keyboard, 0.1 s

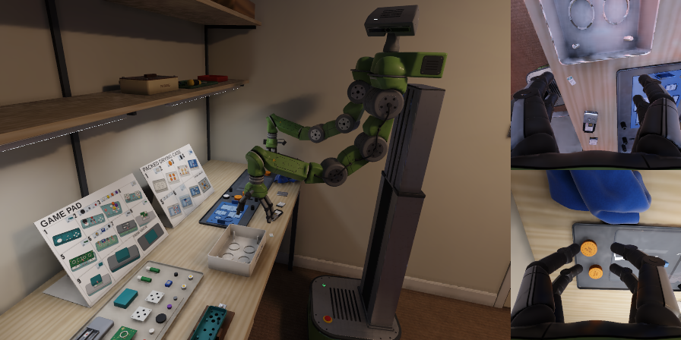R 120 620 1816, 1 100 -1, -21 -1 -98, 43, tips 19 -30 146, 18 30 146, -18 30 146, -18 -30 147. L 20 627 1129, 0 100 0, -91 0 42, 125, tips 18 71 147, 18 -70 147, -18 -71 147, -18 71 147. Base. Camera 730, 1 35 94, 100 -3 0

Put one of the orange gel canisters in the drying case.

R> a4 f12 w2 e2
